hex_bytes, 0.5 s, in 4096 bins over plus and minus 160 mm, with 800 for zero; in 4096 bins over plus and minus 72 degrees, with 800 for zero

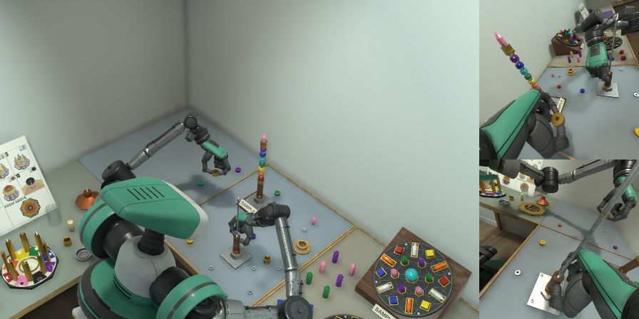R 43 1410 1251, -25 95 -19, -61 0 79, 11, tips 18 28 107, 18 64 108, 7 44 66, -10 42 59, -21 41 54. L -41 1325 1489, -4 95 -31, -99 0 14, 12, tips 17 -28 106, 17 -65 108, 6 -45 67, -10 -41 59, -21 -41 53. Base. Camera 2257, 2 64 77, 100 -4 0

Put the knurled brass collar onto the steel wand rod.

5C85CC6BA7B97FD8E2BE47F57938007F387B8027F47FE85C8027EF82D7FA804822D195B564477880999DEB6800800800800800800800800800800800800800800800800800800
